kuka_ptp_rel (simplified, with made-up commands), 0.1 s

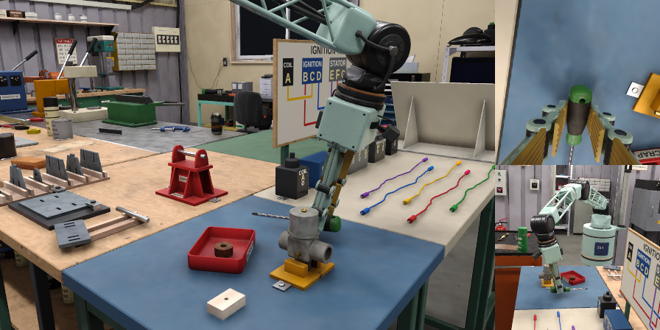R joints 29 71 41 11 78 -132, 958 -443 50, -5 25 -97, -99 -17 1, 32. Torso joints 163. Camera 272 -836 359, 73 63 -25, 65 -76 -1

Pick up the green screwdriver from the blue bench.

PTP_REL {A1 -0.76, A2 -2.38, A3 2.79, A4 -3.86, A5 -1.35, A6 3.84}
GRIP(0.2)
